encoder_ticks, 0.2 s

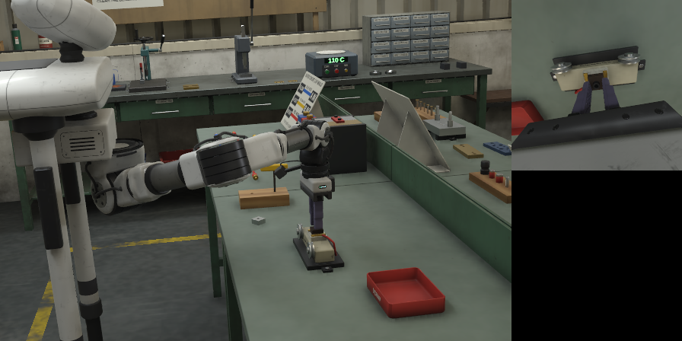R joints 53 108 -89 109 107 -86 49, 706 20 85, -1 0 -100, -10 100 0, 21. Torso joints 588. Base. Camera 387 -1581 675, 11 96 -27, 99 -12 -5
2655,3273,1033,3285,3268,1075,2606,21,588,0,0,2048

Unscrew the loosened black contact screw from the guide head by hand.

2656,3287,1022,3285,3280,1091,2958,21,589,0,0,2048
